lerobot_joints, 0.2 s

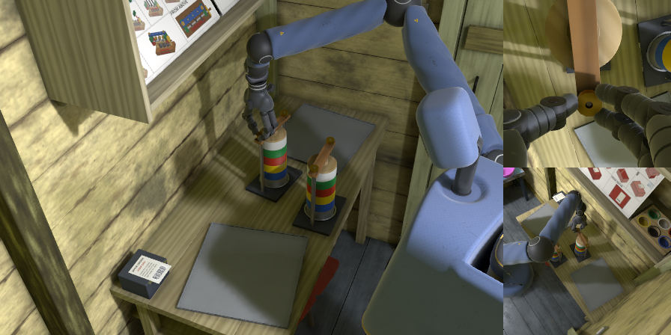R joints 125 24 -121 94 -73 30 -27, 818 -130 292, 0 0 -100, -100 -4 0, 17, tips 0 -21 177, 15 18 178, -15 19 178. Torso joints 637. Base. Camera -272 932 1432, 56 -52 -65, -71 -70 -5
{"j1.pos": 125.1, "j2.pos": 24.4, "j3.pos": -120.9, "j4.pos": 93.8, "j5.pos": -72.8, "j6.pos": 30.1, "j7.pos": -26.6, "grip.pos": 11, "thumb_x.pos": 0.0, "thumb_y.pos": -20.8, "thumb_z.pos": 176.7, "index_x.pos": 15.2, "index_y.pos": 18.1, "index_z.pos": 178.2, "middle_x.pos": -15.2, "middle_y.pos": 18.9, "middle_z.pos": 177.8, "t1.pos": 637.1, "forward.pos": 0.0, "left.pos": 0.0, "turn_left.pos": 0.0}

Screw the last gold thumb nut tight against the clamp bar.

{"j1.pos": 125.6, "j2.pos": 24.1, "j3.pos": -121.7, "j4.pos": 94.1, "j5.pos": -72.0, "j6.pos": 30.4, "j7.pos": -10.1, "grip.pos": 1, "thumb_x.pos": 0.0, "thumb_y.pos": -12.1, "thumb_z.pos": 173.0, "index_x.pos": 15.2, "index_y.pos": 11.7, "index_z.pos": 176.0, "middle_x.pos": -15.2, "middle_y.pos": 13.0, "middle_z.pos": 175.5, "t1.pos": 638.6, "forward.pos": 0.0, "left.pos": 0.0, "turn_left.pos": 0.0}
